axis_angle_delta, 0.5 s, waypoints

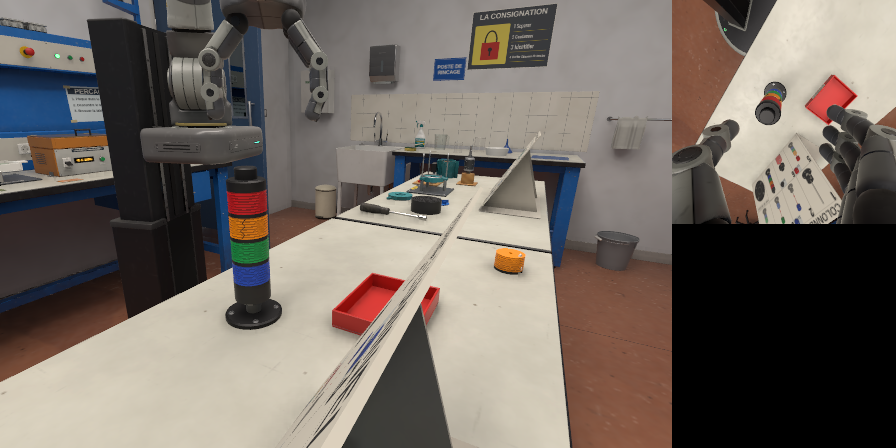R 380 -346 1203, 0 0 -100, 95 30 0, 115, tips 0 -74 176, 30 65 178, 0 65 178, -30 65 178. Base. Camera 589 -864 1191, -19 94 -29, 98 20 1

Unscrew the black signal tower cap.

position: -0.7 -0.6 -0.4; rotation: -0.01 0.00 -1.00 54.7; gripper: 8.3; thumb: 0.0 1.7 -0.1; index: 0.0 -1.6 0.0; middle: 0.0 -1.6 0.0; ring: 0.0 -1.6 0.0
base: 0.0 0.0 0.0
